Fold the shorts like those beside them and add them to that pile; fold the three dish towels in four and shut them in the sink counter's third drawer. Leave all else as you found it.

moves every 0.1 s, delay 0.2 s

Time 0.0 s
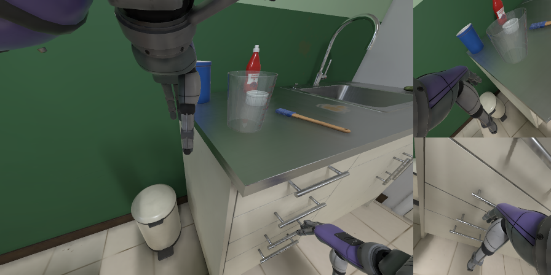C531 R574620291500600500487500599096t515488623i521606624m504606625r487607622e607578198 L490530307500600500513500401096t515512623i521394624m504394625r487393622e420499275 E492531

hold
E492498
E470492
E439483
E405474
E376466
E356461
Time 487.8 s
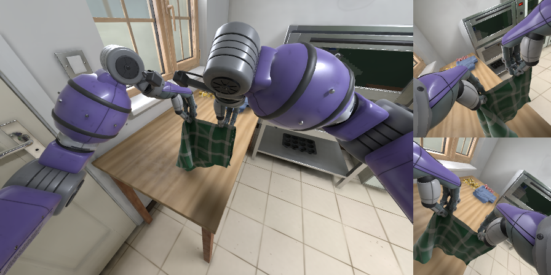C540 R510559335496599509532493595000t516546621i521559625m504555624r487554622e575538297 L485563347525597494444509417000t516455621i520442625m504442625r487447622e419566289 E500540

R516496503510492506500t499490502i500504501m500503501r500502500e537495483 L500499513
R521496503512491508500t500491501i500508500m500507500r500507500e544502477 L500498516
R521496504512491509500t500498500i500502500m500502500r500503500 L500497515
R520497504512490508500t500494500i500507500m500507500r500508500 L499498515
R518498504512490508500t500499500i500501500m500501500r500502500 L499498515
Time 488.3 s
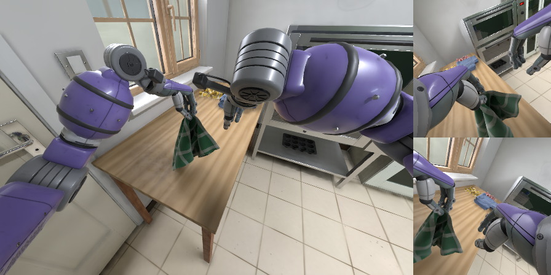C540 R516557337485596522523481596023t515528625i521565625m504565625r487565622e592537288 L485562352525597494444509418000t516455621i520442625m504442625r487447622e421564291 E500540

R513503501510491508500t500494500i500506500m500506500r500506500 L500498512500498500500
R507509499507492508500t500498500i500502500m500502500r500501500 L502498508501496501500
R504512498505492507500t500493500i500507500m500507500r500507500 L502499506501495501500
R504512497505491507500t500498500i500501500m500501500r500502500 L502499506501494501500
R504512497505491508500t500493500i500506500m500506500r500506500 L502499507500494501500
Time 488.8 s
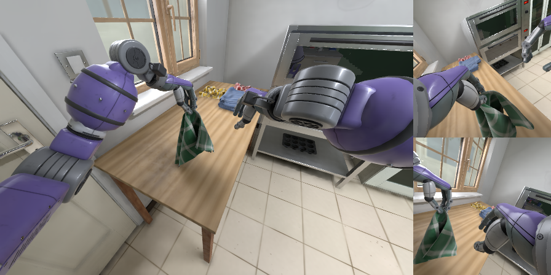C540 R523559338466587535509466594035t515522624i521572625m504572625r487572622e607544274 L485561358525597495448509415000t516455621i520442625m504442625r487447622e424561293 E500540

R504512497505492508500t500498500i500501500m500501500r500501500 L502498507500495501500
R503512498505492507500t500495500i500505500m500505500r500505500 L502499506500495501500
R503513498505491507500t500499500i500501500m500501500r500502500 L502499506500495501500
R504513498505492508500t500497500i500503500m500503500r500503500 L502499506501495501500
R504512498505492508500 L502499506501495501500
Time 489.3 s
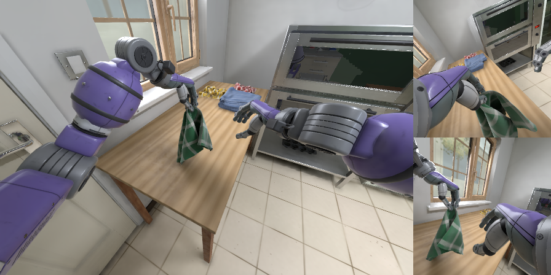C540 R524565337449578536499458591047t515516625i521578625m504578625r487579622e614549261 L486561362523597498456508410000t516455621i520442625m504442625r487447622e426560295 E500540

R503512498505492507500i500502500m500502500 L502499506500495501500
R503513498505491507500t500499500r500501500 L502498507500495501500
R503512498505491507500i500501500 L502498507500495502500
R504512499505492508500t500499500m500501500r500501500 L502499506500495501500
R504512499505492508500 L502499506501495501500
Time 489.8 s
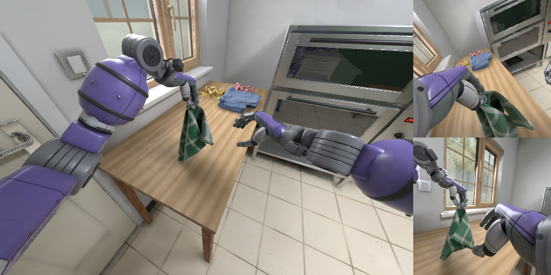C540 R525571335434567533491449586050t515514625i521579625m504580625r487580622e618552252 L487560366521598500465508407000t516455621i520442625m504442625r487447622e429558296 E500540

R502513498505493507500 L502499506501495501500
R499510497502499507500 L501499506500495501500
R497506497499506506500 L501499505500496501500
R497503499498506504500
hold
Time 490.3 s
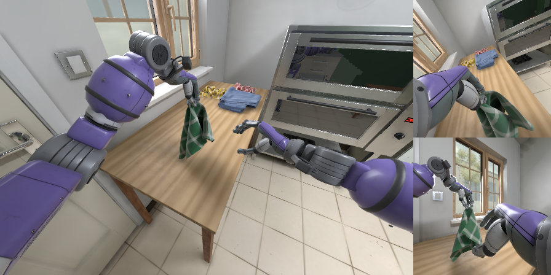C540 R525576334425557532492444582052t515514625i521580625m504580625r487581622e617562247 L488560369520598502472508404000t516455621i520442625m504442625r487447622e431556297 E500540

hold
R500500500
hold
hold
hold
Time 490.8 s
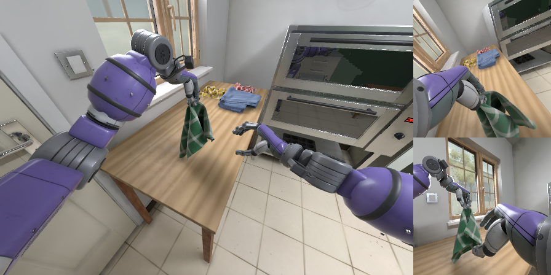C540 R525576334425556535497444583052t515514625i521580625m504580625r487581622e616564247 L488559369519598503473508404000t516455621i520442625m504442625r487447622e431556297 E500540

L500501499
hold
hold
hold
hold
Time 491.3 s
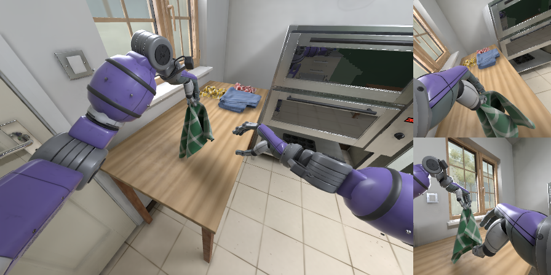C540 R525576334425556535497444583052t515514625i521580625m504580625r487581622e616564247 L488560369519598503473508404000t516455621i520442625m504442625r487447622e431556297 E500540

hold
hold
R498502499499505503500 L501499502500499500500
R496504498498509505500 L502499504500497500500
R495506497497511506500 L502499504500496501500
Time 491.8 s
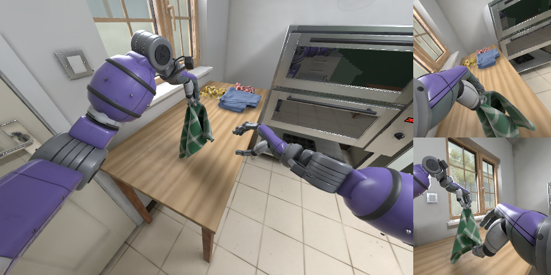C540 R525576335425556535498444583052t515514625i521580625m504580625r487581622e615565246 L488560369519598503473508404000t516455621i520442625m504442625r487447622e431556297 E500540

R495505497497511506500e487526493 L501499504500496501500
R495505497498511506500e486525494 L501499504500497501500
R494505498498511507500 L501499505500497501500
R495505498497511507500 L501499504500497501500
R494504497497511506500 L501499504500497501500
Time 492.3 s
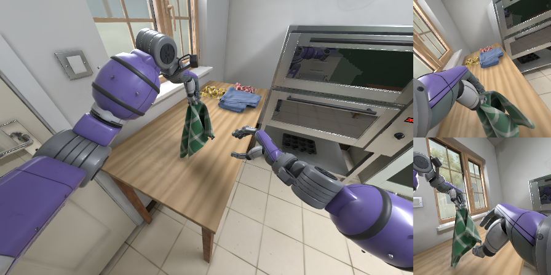C540 R522579333427550547520449584052t515514625i521580625m504580625r487581622e608579242 L489559371518598504479507403000t516455621i520442625m504442625r487447622e434554298 E500540

R495504497497511506500 L501500504500496500500
R495505497497511506500 L501499504500496500500
R494506498497511506500 L502499504501497501500
R494505498498511506500 L502499505501497501500
R494504497497511506500 L501499505500496501500
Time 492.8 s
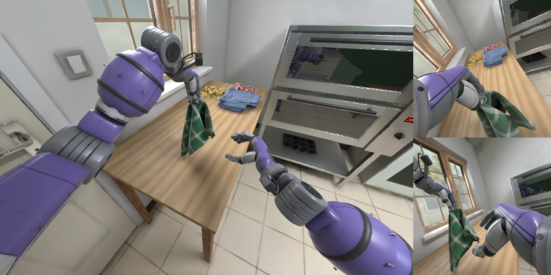C540 R520581333432544559543458580052t515514625i521580625m504580625r487581622e597593239 L490559373517599505485507401000t516455621i520442625m504442625r487447622e436553299 E500540

R494505497497511506500 L501499504500496501500
R494505498497511506500e471518495 L501499504500497501500
R494505498497511506500e472516496 L501500504500497500500
R494504498497511506500
R494505498497511506500
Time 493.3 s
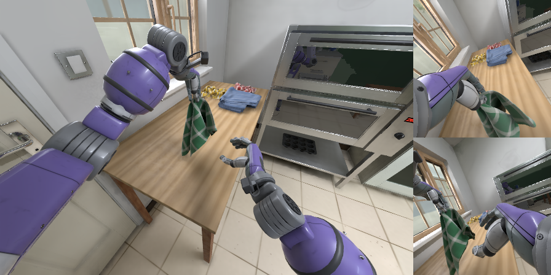C540 R517583332442540571564469570052t515514625i521580625m504580625r487581622e581604236 L490558376515599506492507401000t516455621i520442625m504442625r487447622e438551300 E500540

R494505498498511506500 L500499500
R494505498498511506500
R494505498497511507500
R494505498497511507500e470507497
R494504498497511506500e477504503
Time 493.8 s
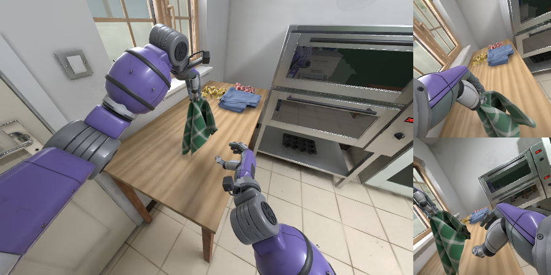C540 R515586331451537579579479558052t515514625i521580625m504580625r487581622e564610232 L490558376515599506492507401000t516455621i520442625m504442625r487447622e439551300 E500540

R494504498497511506500e483502509
R494504498497511506500e485501512
R494504498497511506500e486500513
R494504498497510506500e486499513
R494504498497510506500e486498513
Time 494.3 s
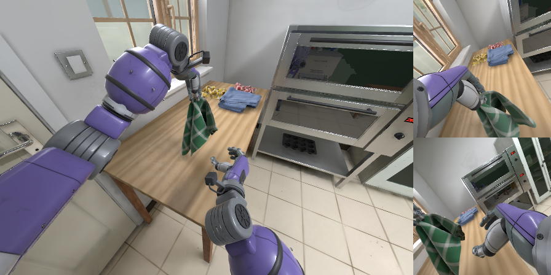C540 R512588330464537586590492542052t515514625i521580625m504580625r487581622e554611236 L490558376515599506492507401000t516455621i520442625m504442625r487447622e439551300 E500540

R496503499498507504500e491499509
hold
hold
hold
L500500499503502497500
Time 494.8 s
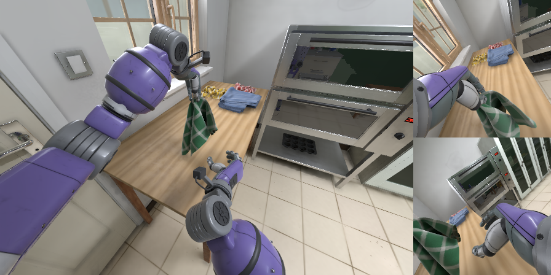C540 R510589330471537588595500531052t515514625i521580625m504580625r487581622e550611240 L490558376515599506492507401000t516455621i520442625m504442625r487447622e439551300 E500540

L499500499506504493500
L498500498507505491500
L498499498507505490500
L499500498507505490500
L499500499508505490500
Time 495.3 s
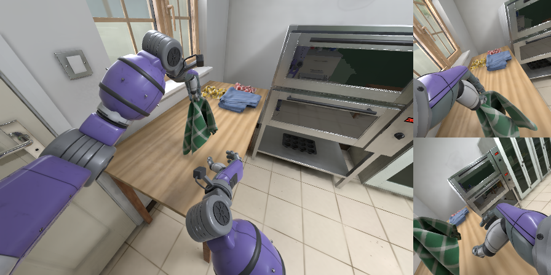C540 R510589330471537588595500531052t515514625i521580625m504580625r487581622e550611240 L491558376525596513488516402000t516455621i520442625m504442625r487447622e433558297 E500540

L499500499508504491500
L499500498507504491500e488515490
L500500498507505490500
L499501499507505490500
L499501499507505490500
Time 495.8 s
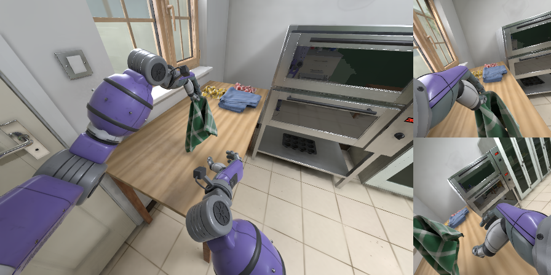C540 R510589330471537588595500531052t515514625i521580625m504580625r487581622e550611240 L491557375544587524483534407000t516455621i520442625m504442625r487447622e427567292 E500540

L499501499507505491500
L500500499508505491500
L500501499508505490500
L500501499507505490500
L499501499507505491500
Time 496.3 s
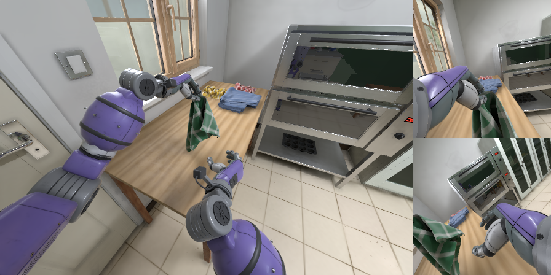C540 R510589330471537588595500531052t515514625i521580625m504580625r487581622e550611240 L491557375559575529482547414000t516455621i520442625m504442625r487447622e424575286 E500540

hold
L500501500501501498500
L501500500500500499500
hold
hold
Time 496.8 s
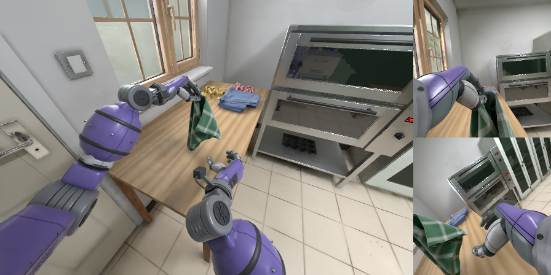C540 R510589330471537588595500531052t515514625i521580625m504580625r487581622e550611240 L491557375568566531483556419000t516455621i520442625m504442625r487447622e424578284 E500540

hold
hold
hold
hold
hold
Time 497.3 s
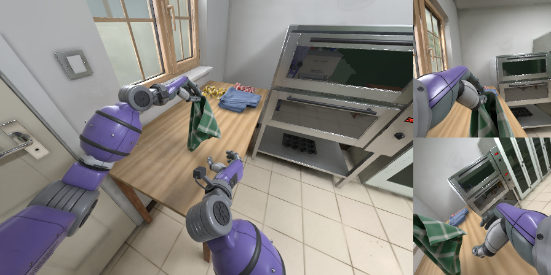C540 R510589330471537588595500531052t515514625i521580625m504580625r487581622e550611240 L491557375568566531483556419000t516455621i520442625m504442625r487447622e424578284 E500540

hold
hold
hold
hold
hold
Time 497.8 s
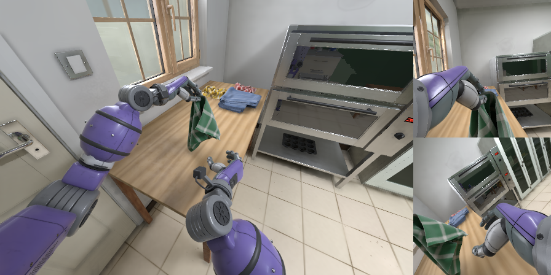C540 R510589330471537588595500531052t515514625i521580625m504580625r487581622e550611240 L491557375568566531483556419000t516455621i520442625m504442625r487447622e424578284 E500540

hold
hold
hold
hold
hold
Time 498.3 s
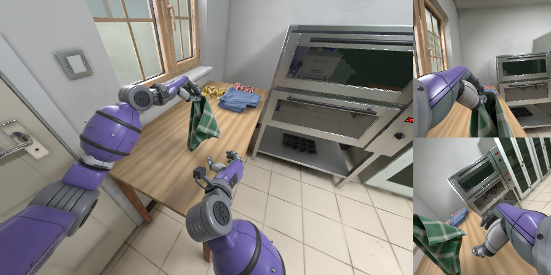C540 R510589330471537588595500531052t515514625i521580625m504580625r487581622e550611240 L491557375568566531483556419000t516455621i520442625m504442625r487447622e424578284 E500540

hold
hold
hold
R501499500500499499500 L500500500500500501500
R504497501500495496500 L500499500497500505500
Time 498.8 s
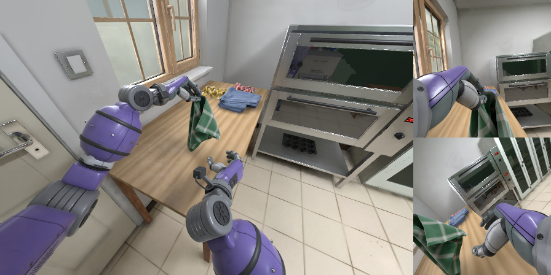C540 R510589330471537588595500531052t515514625i521580625m504580625r487581622e550611240 L491557375568566531483556419000t516455621i520442625m504442625r487447622e424578284 E500540

R507494503501490494500e529495508 L500497500493500509500
R508493503501487493500e536493509 L500497500491500511500
R509493503501487492500e534492507 L500497500491500511500
R508493503500487491500e532491505 L500498500491500512500
R508493503501488492500e532489505 L500497500492500512500
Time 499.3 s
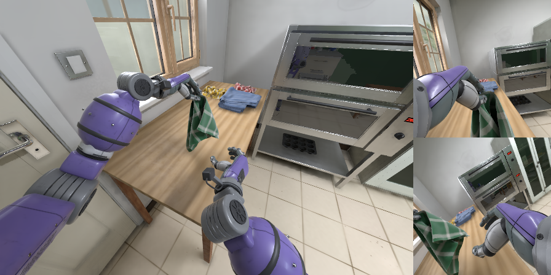C540 R513587330461540583588489547052t515514625i521580625m504580625r487581622e563609243 L491557374557579523476543413000t516455621i520442625m504442625r487447622e424570289 E500540

R508493503501488492500 L500497500492500512500
R509493503501487492500 L500497500491500512500
R508493503500487492500 L501497500491500511500
R508493503500487492500 L501498500491500511500
R508493503501488492500 L500498501491500512500
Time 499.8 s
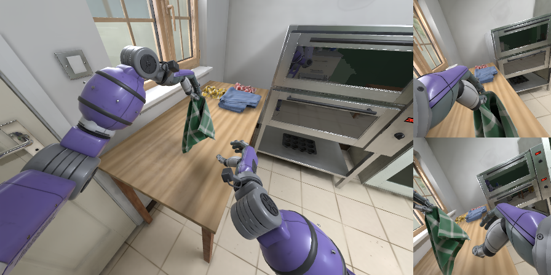C540 R517583332450546573572476565052t515514625i521580625m504580625r487581622e581602245 L490556374539592509469523408000t516455621i520442625m504442625r487447622e428558296 E500540

R508493503501488492500 L500497501492500512500
R509492503501487492500e534473506 L500497500492500512500
R508493503500487492500e533471505 L501498500492500511500
R508493504500487492500e529471504 L501499500491500511500
R507493504501487492500e527470503 L501499501491500512500
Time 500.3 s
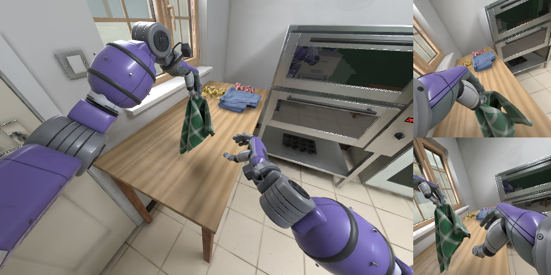C540 R521580333441555559549465580052t515514625i521580625m504581625r487581622e597589248 L490555374517598493466499406000t516455621i520442625m504442625r487447622e435546301 E500540

R508493503501487492500 L501499501491500512500
R508493503501488492500 L501498500492500512500
R508492504501488492500 L500498500492500512500
R507492504500488492500 L500498500492501511500
R505495502500493496500 L501499500495500507500
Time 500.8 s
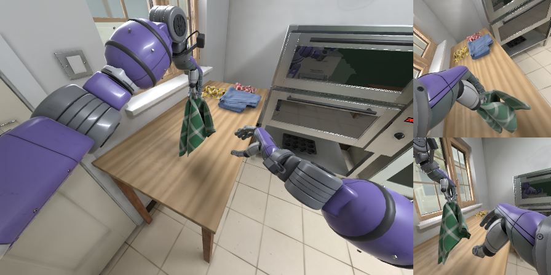C540 R524576334438562548526459587052t515514625i521580625m504581625r487581622e610574249 L489555373498598478469478408000t516455621i520442625m504442625r487447622e448533303 E500540

R502499500500497499500
hold
hold
hold
hold
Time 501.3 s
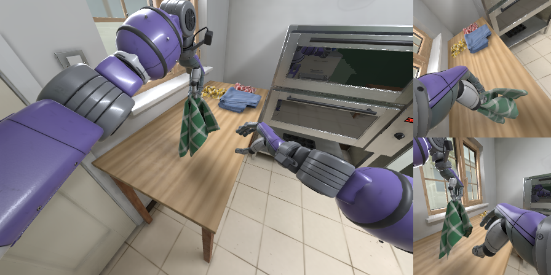C540 R526575335437565543518458589052t515514625i521580625m504581625r487581622e613569249 L489555373492596474470472409000t516455621i520442625m504442625r487447622e453528303 E500540

hold
hold
hold
hold
hold
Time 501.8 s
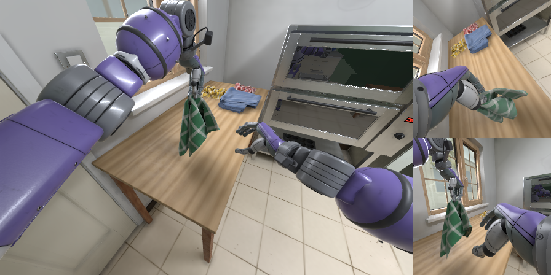C540 R526575335437565543518458589052t515514625i521580625m504581625r487581622e612569249 L489555373492596474470473409000t516455621i520442625m504442625r487447622e453528303 E500540

hold
hold
hold
hold
hold
